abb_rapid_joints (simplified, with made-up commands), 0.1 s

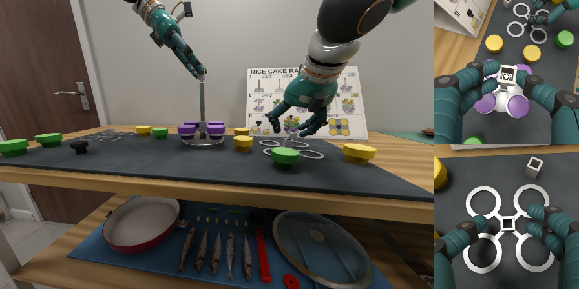R joints 136 72 -123 127 -126 62 20, 541 -239 67, 61 -16 -78, -24 -97 1, 44, tips 0 -31 145, 12 30 146, -12 30 147. L joints 120 44 -79 55 -46 74 -145, 628 -8 216, -2 -65 -76, -100 1 1, 16, tips 0 17 145, 12 -15 146, -12 -17 146. Torso joints 416. Camera 193 -10 142, 95 -10 -30, -11 -99 0
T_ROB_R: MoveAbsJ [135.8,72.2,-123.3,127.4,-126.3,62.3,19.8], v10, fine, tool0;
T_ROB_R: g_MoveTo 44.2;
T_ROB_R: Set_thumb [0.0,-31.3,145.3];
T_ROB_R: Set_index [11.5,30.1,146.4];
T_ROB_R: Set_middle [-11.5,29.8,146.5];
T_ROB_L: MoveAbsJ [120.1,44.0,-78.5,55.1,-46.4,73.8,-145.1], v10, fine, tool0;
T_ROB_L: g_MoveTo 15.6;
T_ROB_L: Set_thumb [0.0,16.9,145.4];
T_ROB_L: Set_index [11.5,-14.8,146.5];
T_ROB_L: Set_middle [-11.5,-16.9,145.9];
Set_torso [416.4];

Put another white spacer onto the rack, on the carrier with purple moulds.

T_ROB_R: g_MoveTo 44.6;
T_ROB_R: Set_thumb [0.0,-31.7,145.3];
T_ROB_R: Set_index [11.5,30.1,146.5];
T_ROB_R: Set_middle [-11.5,29.4,146.6];
T_ROB_L: MoveAbsJ [119.1,44.3,-78.5,56.1,-46.7,72.8,-145.3], v60, fine, tool0;
T_ROB_L: g_MoveTo 0.7;
T_ROB_L: Set_thumb [0.0,9.2,142.6];
T_ROB_L: Set_index [11.5,-7.8,143.9];
T_ROB_L: Set_middle [-11.5,-12.1,144.4];
